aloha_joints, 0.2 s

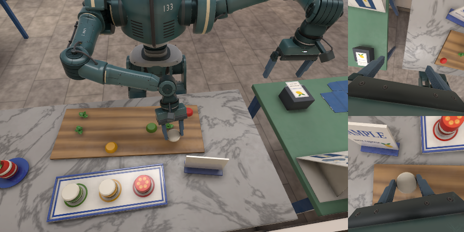R joints 88 7 -100 89 -116 72 75, 499 67 932, 40 10 -91, 24 -97 -1, 55. L joints -18 114 29 94 113 -97 15, 400 448 1149, 0 0 -100, 0 -100 0, 110. Torso joints 417. Base. Camera 870 27 1585, -57 6 -82, 6 100 3
[-0.315, 1.987, 0.500, 1.646, 1.979, -1.687, 0.267, 1.00, 1.531, 0.114, -1.748, 1.556, -2.031, 1.251, 1.317, 0.50, 0.417, 0.000, 0.000, 0.000]

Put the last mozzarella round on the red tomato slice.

[-0.316, 1.988, 0.501, 1.645, 1.980, -1.687, 0.267, 1.00, 1.564, 0.166, -1.711, 1.495, -1.964, 1.243, 1.185, 0.49, 0.417, 0.000, 0.000, 0.000]
